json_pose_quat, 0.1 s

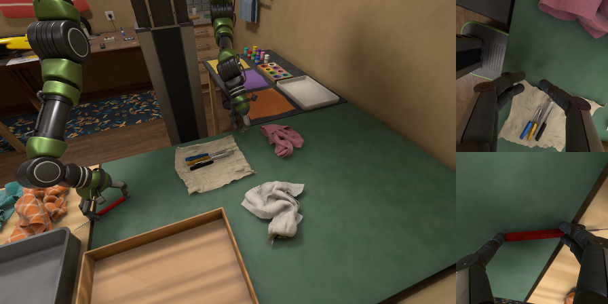R 509 -333 16, 0 0 -100, 42 -91 0, 88, tips 0 -53 145, 12 50 146, -12 55 146. L 337 191 63, 0 0 -100, 97 24 0, 22, tips 0 20 145, 12 -19 147, -12 -19 146. Base. Camera 986 -65 600, -68 21 -70, 32 95 -4
{"right": {"position": [0.509, -0.333, 0.016], "rotation": [0.001, 0.976, 0.216, 0.001], "gripper": 0.088, "thumb": [0.000, -0.053, 0.145], "index": [0.012, 0.050, 0.146], "middle": [-0.012, 0.055, 0.146]}, "left": {"position": [0.337, 0.191, 0.063], "rotation": [0.000, 0.616, 0.788, 0.000], "gripper": 0.022, "thumb": [0.000, 0.020, 0.145], "index": [0.012, -0.019, 0.147], "middle": [-0.012, -0.019, 0.146]}, "base": [0.000, 0.000, 0.000]}

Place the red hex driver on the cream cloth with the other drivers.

{"right": {"position": [0.508, -0.332, 0.015], "rotation": [-0.001, 0.976, 0.217, 0.000], "gripper": 0.083, "thumb": [0.000, -0.050, 0.146], "index": [0.012, 0.047, 0.146], "middle": [-0.012, 0.050, 0.147]}, "left": {"index": [0.012, -0.020, 0.147], "middle": [-0.012, -0.020, 0.147]}}
